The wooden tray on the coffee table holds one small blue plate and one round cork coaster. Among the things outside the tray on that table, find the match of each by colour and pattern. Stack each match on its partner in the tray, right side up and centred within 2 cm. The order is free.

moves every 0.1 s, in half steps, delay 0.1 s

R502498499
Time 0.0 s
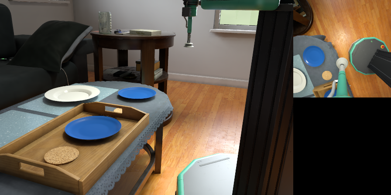C519 R550538539502600502581500442040e570400506

R501500502
R492504509501496502500
R477510520503492503500
R458516533506486506500
R443524545509482508500
R431530553511478509500
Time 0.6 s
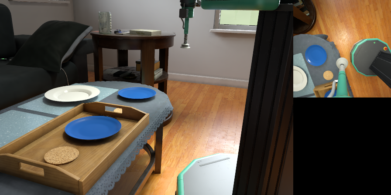C519 R544541544499600505585503448040e566404509

R418536557514474510500
R410538558517470511500
R406540558517468511500
R405542551517468511500
R408542546518470511500
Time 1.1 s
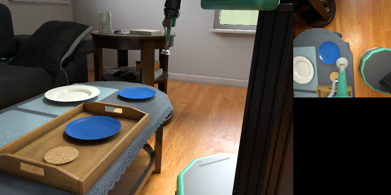C519 R521551559489598515595515472040e555419515

R414538538518472511500
R421534529516474509500
R435528520513478508500
R448522516511482507500
R463516510510486505500
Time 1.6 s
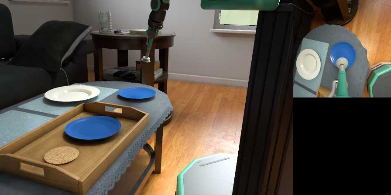C519 R501561567478594524597524497040e547432517

R480508505506492504500
R492502501
R500498500
hold
hold
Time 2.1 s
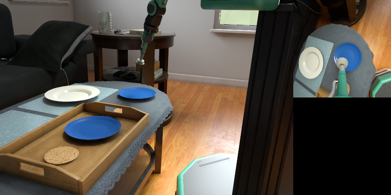C519 R496563568474593526597526503040e546434517

hold
hold
hold
R504496499
hold
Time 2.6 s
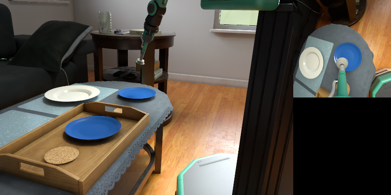C519 R496563568474593526597526503040e546434517

hold
hold
R502502499
R502512499e500514500
R503526501e500528500
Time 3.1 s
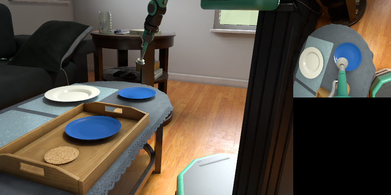C519 R497563568474593526597526503040e546435517

R504540499e498542501
R502548499e498548501
R502548499e498550501
R502544499e500548500
R503542501e500546500
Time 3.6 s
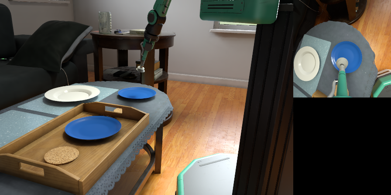C519 R497575568474593526597526503040e546447517

R502540499e500542500
R502538499e498540501
R502534499e499536498
R502534499e499538498
R500530500e501534497
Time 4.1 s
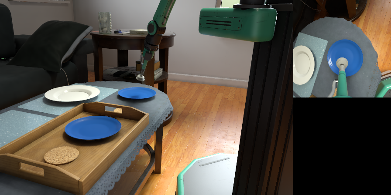C519 R497585568474593526597526503040e546457517

R502518499e501524497
hold
hold
hold
hold
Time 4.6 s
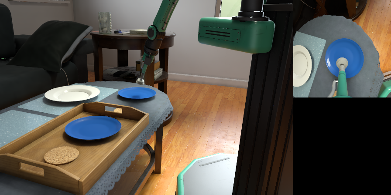C519 R497589568474593526597526503040e547460517

hold
R498518505
R494538508503500501500
R493558511
R488562515
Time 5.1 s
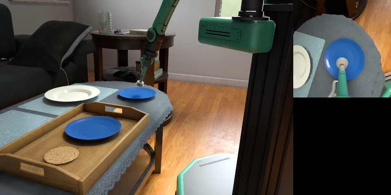C519 R496594569474593527596526503040e545467518

R487562517
R487554517
R488542515
R489532512
R496522506
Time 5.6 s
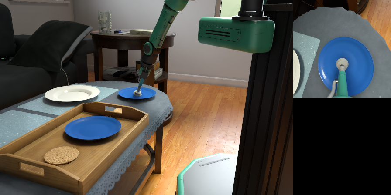C519 R492608574474593527596526503040e544483520

R500514500
R501508497
hold
R503504497
R503504497501500502460
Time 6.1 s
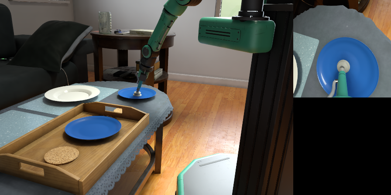C519 R491610575474593527596526503040e544485520

hold
hold
R505502496
hold
hold
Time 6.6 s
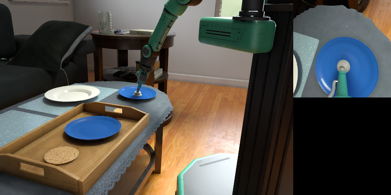C519 R492610574474593526597526503000e544485520

R497504503
hold
hold
R497490503
R497476503
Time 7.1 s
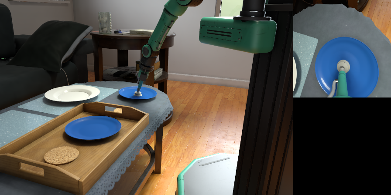C519 R492610574475593525597525503000e544485520

R497456503
R499444503503500503500
R499432503
R499430503503500503500
R499436503
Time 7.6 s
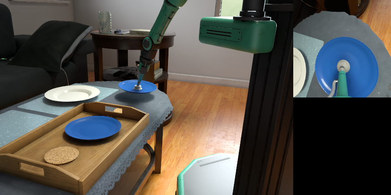C519 R492597574474593527596526503000e544471519

R499450503503500503500
R499474503
R499490503
hold
hold
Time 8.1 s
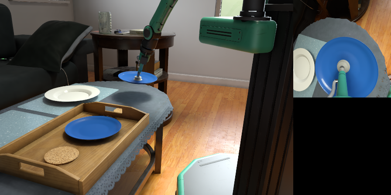C519 R492589574473593527596527503000e545465518

R499500503504500505500
R500498500
R502486489
R499472473503496503500
R493468449503492501500
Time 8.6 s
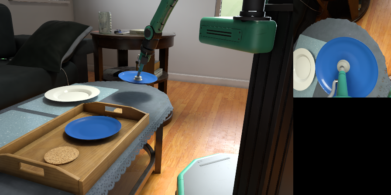C519 R492588573472592528596528503000e545464518

R486472429503488501500
R474476412503484501500
R466482402501480502500
R461488397501478502500
R458494396501476502500
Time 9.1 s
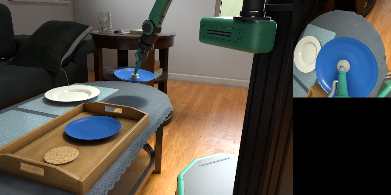C519 R487581554469592525595528515000e543453508

R456496395501476502500
R458496394501476502500
R458498394501476502500
R460500395501476504500
R460502395501476504500
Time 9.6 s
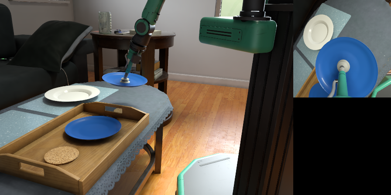C519 R476580524465592517589527536000e537450493

R461502393501476502500
R459502393501476502500
R461504393501476504500
R464506394501476504500
R464508394501478502500
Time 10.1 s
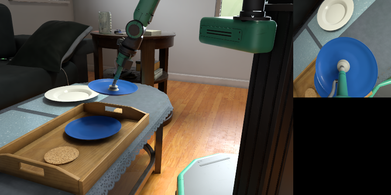C519 R466581497462592509579527555000e533451479

R464512394501478502500
R465518398499478503500
R469520409499480504500
R472520423499482504500
R479520439499486504500
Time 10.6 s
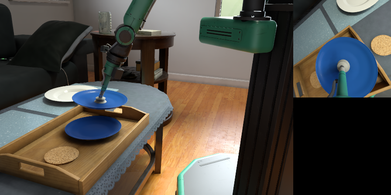C519 R457585471462592503568526569000e528458467

R481518458499490503500
R488510479
hold
R498498501499500504500
hold
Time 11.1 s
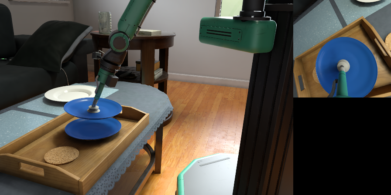C519 R455588463462593500564526573000e527461464

R499500503498500505500
hold
hold
hold
hold
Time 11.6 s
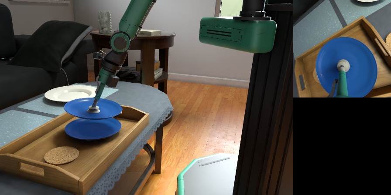C519 R455588463461592499563527572000e527460464

hold
R497500503
R496502506
R496502506
hold
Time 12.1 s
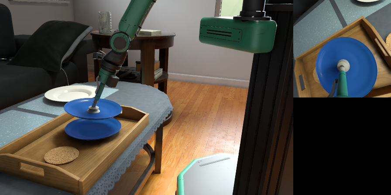C519 R455589463461592499563527572000e526461464

R496498501
hold
R498502501
R499522503499500498500
R501542502500500494500
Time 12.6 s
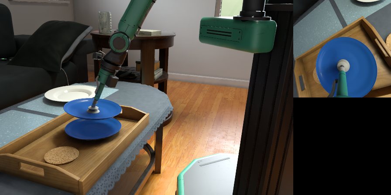C519 R454589463461592499563527572000e526462464

R501560502499500492500
R500562500499500492500
R498556501500500494500
R498542501499500498500
R500526500
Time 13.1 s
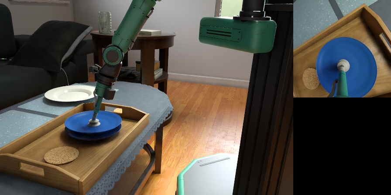C519 R455602463470595499566521572000e523474465

R499512503
hold
R498506501500500500530
hold
hold
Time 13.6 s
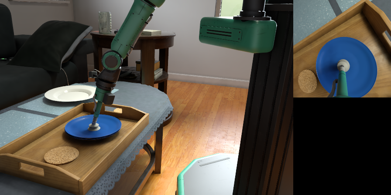C519 R454606463471596499566520572000e522478464

hold
hold
hold
R509482501
R512462504
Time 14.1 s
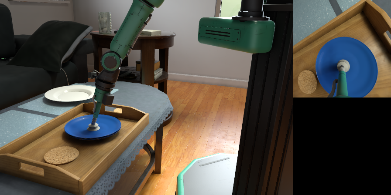C519 R454606463471596499566521572040e523476465

R516442509500502500500
R520428514499504503500
R525416525499506503500
R534416537501508502500
R540428556500512500500
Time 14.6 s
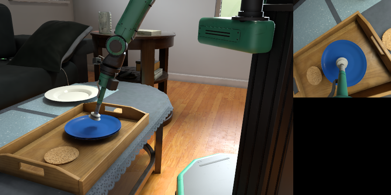C519 R459589467469595500568522570040e528457467

R546448573500516500500
R548472585501518502500
R549488589501520502500
R552502592501522502500
R552508592501522502500
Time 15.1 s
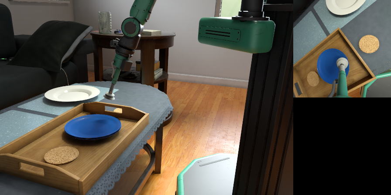C519 R471580487467594505577524559040e534447478

R556516591503522501500
R558522588501522502500
R552528579501520502500
R547530569501518502500
R535526554501514502500
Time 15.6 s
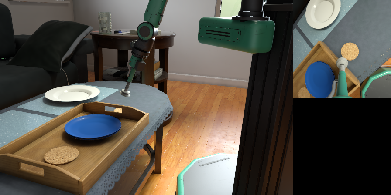C519 R484585508468594512587524543040e538449489

R526522540500510500500
R514512523
hold
hold
R503498501
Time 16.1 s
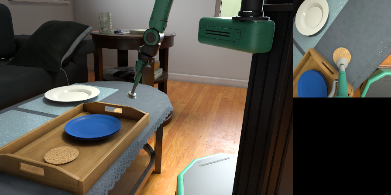C519 R488589514468594514589525538040e538451492

R503498501
hold
hold
hold
R502498499
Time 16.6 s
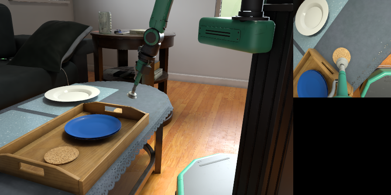C519 R488589514468594514589524538040e538451492

R504496499
hold
R504498499
hold
hold
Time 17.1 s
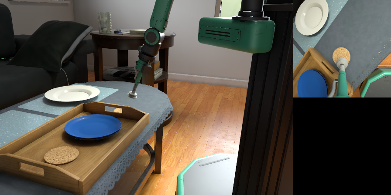C519 R489589514468594514589524538040e538451492

R494516502501500502500
R487536505
R483556506
R477560508501500502500
R479560507
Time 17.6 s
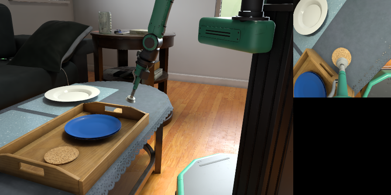C519 R486597515468594514589525538040e535461493

R478554510
R482542508
R487532506501500502500
R493520504
R499514503
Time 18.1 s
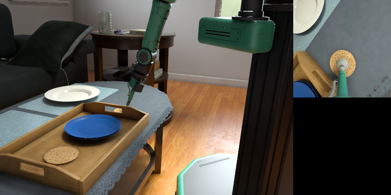C519 R480609517467593514589525539040e532472494

hold
R504504499
hold
R504502499500500500460
hold
